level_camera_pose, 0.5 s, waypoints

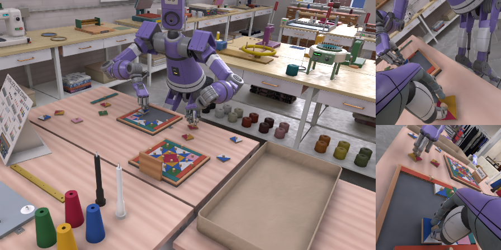R -202 732 1590, -1 100 -3, 49 -1 -87, 5, tips 15 37 124, 24 57 125, 6 57 126, -10 41 65. L 79 741 1461, 0 100 0, 69 0 -73, 15, tips 15 -32 124, 24 -61 125, 6 -63 125, -10 -40 66. Base. Camera 777, 3 46 89, 100 -7 0
R450683647499600497549499413005t500500500i500500500m500500500r500500500 L520685615500600500569500427015t500500500i500500500m500500500r500500500 B500500500

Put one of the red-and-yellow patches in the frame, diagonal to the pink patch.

R449686647498600497549499413001t500502499i500499501m500499499 L520688615500600500569500427002t500495500i500507500m500508500
